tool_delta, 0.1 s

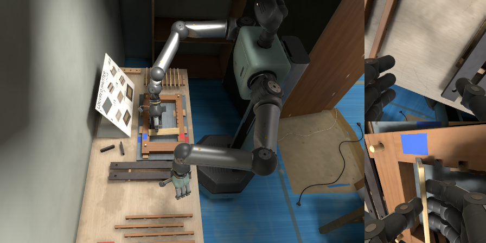R -38 1217 829, 9 83 -54, -6 55 83, 0, tips 0 -10 144, 23 8 146, 0 7 146, -23 7 146. L 80 1154 470, 0 100 1, -42 -1 91, 72, tips 0 46 145, 23 -44 147, 0 -44 146, -23 -44 147. Base. Camera 1289, 7 81 59, 100 -9 0

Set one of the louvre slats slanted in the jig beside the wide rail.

R502500503500500500500t500525485i500485493m500485493r500485493 L500500500500500500499t500500500i500499500m500500500r500499500 B500500500
